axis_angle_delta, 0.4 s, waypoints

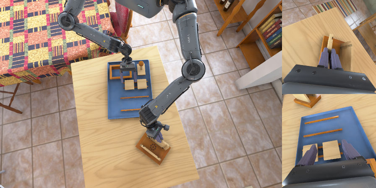R 366 138 82, 59 43 -68, 59 -81 0, 80. L 591 516 102, 25 61 -75, 96 -6 27, 11. Base. Camera 672 434 1079, -26 -16 -95, -53 84 0

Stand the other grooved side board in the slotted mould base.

right position: 0.0 0.0 0.0
left position: 0.8 -0.1 -0.1; rotation: 0.11 0.99 0.01 6.1; gripper: 0.0
base: 0.0 0.0 0.0
